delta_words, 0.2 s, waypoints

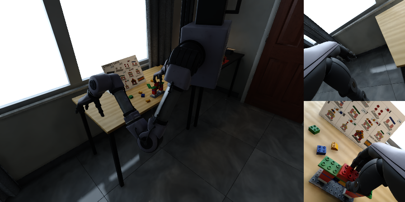R 43 673 1313, 0 100 -1, -77 0 64, 30, tips 15 24 125, 22 69 125, 5 69 126, -12 43 56, -28 40 51. L -311 501 664, 0 100 0, 90 0 -43, 96, tips 15 12 123, 26 -105 124, 5 -106 125, -16 -106 122, -40 -102 103. Base. Camera 789, -1 55 83, 100 1 0

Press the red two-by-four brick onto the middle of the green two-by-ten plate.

R right 0 open 12t501493500i501508500m500508500r500499504l500499503 L right 0 B500500500
